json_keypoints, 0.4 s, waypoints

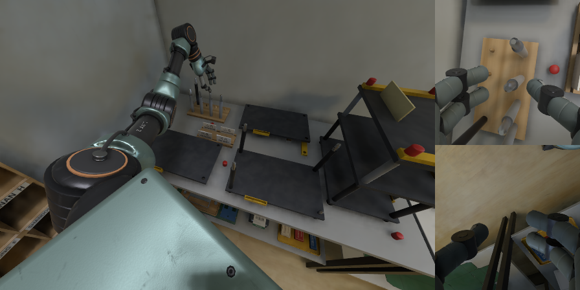R 227 -301 671, 9 -15 -98, 21 97 -12, 36, tips 0 -27 145, 12 26 147, -12 26 147. L 634 533 1013, 35 -22 -91, -88 -42 -23, 36, tips 0 27 145, 12 -26 146, -12 -26 147. Base. Head 40 50. Camera 111 51 1402, 49 41 -77, 64 -77 0
{"right": {"points": [215.3, -283.7, 789.5, 220.7, -328.5, 674.8, 232.5, -274.3, 667.9], "thumb": [0.0, -27.1, 145.4], "index": [11.5, 25.8, 146.5], "middle": [-11.5, 25.8, 146.5]}, "left": {"points": [591.5, 559.6, 1121.7, 609.0, 521.1, 1006.0, 658.1, 544.6, 1019.1], "thumb": [0.0, 27.3, 145.4], "index": [11.5, -25.9, 146.2], "middle": [-11.5, -25.7, 146.8]}, "base": [0.0, 0.0, 0.000], "head": [0.698, 0.874]}

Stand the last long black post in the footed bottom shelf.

{"right": {"points": [215.3, -283.9, 789.4, 220.7, -328.8, 674.8, 232.5, -274.3, 667.8], "thumb": [0.0, -27.4, 145.5], "index": [11.5, 26.3, 146.6], "middle": [-11.5, 26.3, 146.6]}, "left": {"points": [567.1, 623.1, 1113.1, 593.0, 585.7, 998.7, 626.7, 629.3, 1005.5], "thumb": [0.0, 26.5, 145.7], "index": [11.5, -26.0, 146.1], "middle": [-11.5, -25.6, 146.9]}, "base": [0.0, -0.1, 0.000]}
